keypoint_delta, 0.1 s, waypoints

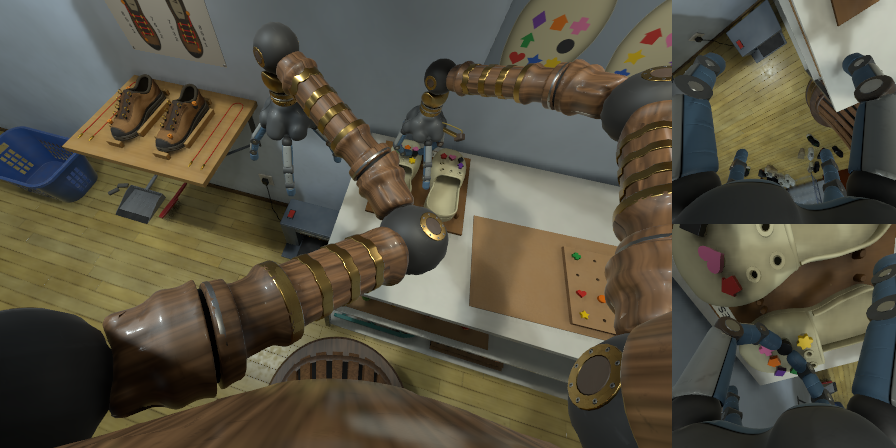R 262 753 682, 0 100 0, -99 0 -11, 19, tips 0 -18 163, 137 0 165, 0 20 163, -137 0 165. L -108 596 534, 0 100 0, 100 0 -4, 195, tips 0 110 179, 110 0 179, 0 -110 179, -110 0 179. Base. Camera 854, 0 88 48, 100 0 0

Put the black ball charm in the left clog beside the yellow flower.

R500504500496500500504501501t500501499m500499499r500500500 L500500500500501500500500500 B500500500
